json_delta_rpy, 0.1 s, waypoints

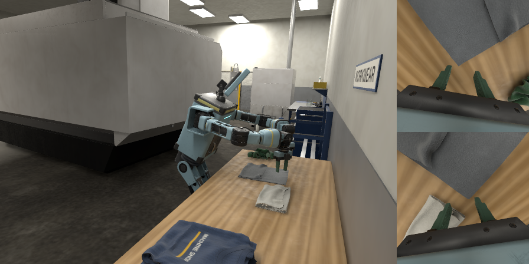R 580 -186 900, 0 0 -100, 63 77 0, 54. L 582 88 904, 0 1 -100, -70 71 0, 53. Base. Camera 702 -1794 1449, -39 90 -20, 91 40 2

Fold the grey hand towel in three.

{"right": {"position": {"x": 11.7, "y": 1.6, "z": -29.9}, "rotation": {"roll": 0.0, "pitch": -0.4, "yaw": 0.0}}, "left": {"position": {"x": 8.2, "y": 0.9, "z": -29.7}}, "base": {"forward": 0.2, "left": 0.0, "turn_left": 0.0}}
